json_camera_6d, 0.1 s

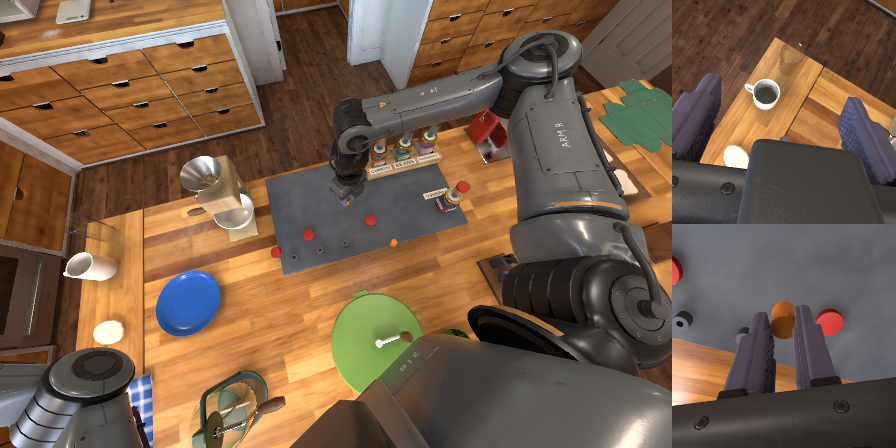R 32 -81 696, -1 36 93, 72 -65 25, 19. L -698 49 267, -45 -26 86, 77 -59 23, 94. Base. Head -39 69. Camera 1689, 0 -36 -93
{"right": {"position": [0.032, -0.081, 0.696], "rotation": [-0.696, -0.671, 0.256, 0.718, -0.648, 0.255], "gripper": 0.019}, "left": {"position": [-0.698, 0.049, 0.267], "rotation": [-0.447, -0.765, -0.464, 0.773, -0.592, 0.231], "gripper": 0.094}, "base": [0.000, 0.000, 0.000], "head": [-0.686, 1.200]}

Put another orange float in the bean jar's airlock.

{"right": {"position": [0.065, -0.121, 0.697], "rotation": [-0.696, -0.671, 0.256, 0.718, -0.649, 0.252], "gripper": 0.016}, "left": {"position": [-0.698, 0.049, 0.266], "rotation": [-0.447, -0.765, -0.464, 0.772, -0.592, 0.231], "gripper": 0.094}, "base": [0.000, 0.000, 0.000], "head": [-0.686, 1.200]}
